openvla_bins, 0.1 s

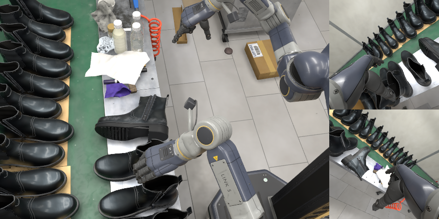R 90 -239 1101, -3 50 87, -99 12 -10, 71, tips 15 -12 123, 15 105 124, 6 43 76, -10 39 69, -22 38 62. L -14 154 903, -4 50 86, 99 -12 11, 96, tips 15 12 123, 21 -105 124, 4 -106 125, -13 -107 122, -28 -104 102. Camera 1125, 4 -50 -87

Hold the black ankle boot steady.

122 134 129 123 128 132 146 128 131 128 128 126 128 128 128 128 128 128 128 128 128 128 129 121 134 128 127 131 230 128 116 131 128 135 131 128 133 129 128 128 128 128 128 128
